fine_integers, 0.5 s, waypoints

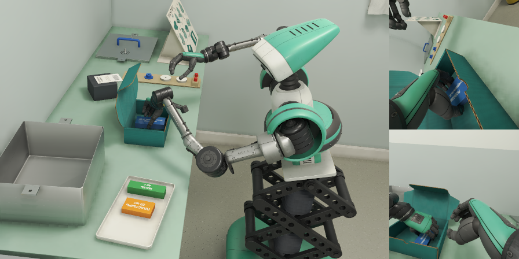R 525 -232 1008, 44 55 -71, 88 -13 45, 25, tips 14 27 124, 21 67 125, 5 67 126, -12 68 122, -28 69 109. L 615 -103 843, 38 -1 -93, 1 100 -1, 53, tips 15 -13 124, 21 -81 125, 4 -81 126, -13 -79 122, -27 -77 109. Base. Camera 387 1486 1814, 2 -85 -53, -99 -7 7
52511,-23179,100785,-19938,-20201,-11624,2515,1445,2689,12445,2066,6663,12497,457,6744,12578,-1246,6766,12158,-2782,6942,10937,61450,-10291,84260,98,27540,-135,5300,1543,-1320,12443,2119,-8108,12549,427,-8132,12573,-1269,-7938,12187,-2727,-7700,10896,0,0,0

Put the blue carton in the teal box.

52506,-23161,100790,-19940,-20203,-11621,2554,1447,2698,12444,2061,6744,12495,457,6737,12577,-1247,6754,12154,-2800,6875,10956,61473,-10301,84316,98,27544,-132,5916,1564,-962,12451,2137,-8423,12544,426,-8487,12581,-1268,-8276,12186,-2725,-8050,10897,-20,0,0
